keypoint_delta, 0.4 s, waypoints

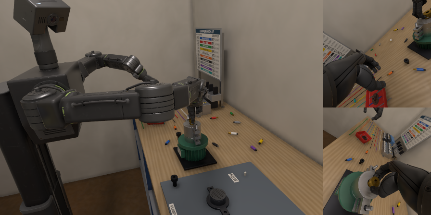R 97 412 853, 0 100 -3, 9 3 100, 19, tips 12 24 104, 20 57 105, 5 56 104, -8 34 52, -17 34 47. L -74 363 1100, 0 100 0, -98 0 -22, 32, tips 12 -17 104, 20 -61 105, 5 -62 105, -8 -34 56, -18 -33 50. Base. Camera 604, -3 37 93, 100 9 0

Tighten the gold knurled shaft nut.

R500500499479500533514499479t503520493i498489497m500491497r500500497l500499499 L501501501t500500500i500501500m500499500l499500500 B500500500
